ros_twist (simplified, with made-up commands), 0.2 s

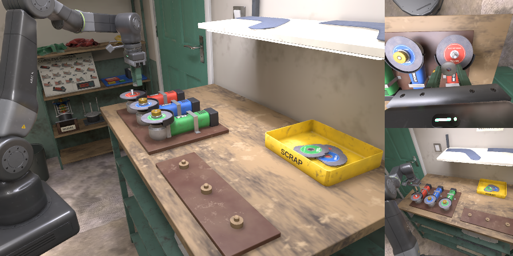R 609 133 150, 0 0 -100, 25 97 0, 36. Base. Camera -53 -884 474, 62 67 -42, 71 -70 -7

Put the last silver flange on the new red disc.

twist: {linear: {x: -0.052, y: 0.072, z: -0.020}, angular: {x: -0.01, y: 0.00, z: 1.52}}
gripper: {position: 0.000}
cmd_vel: {linear: {x: 0.000, y: 0.000}, angular: {z: 0.00}}
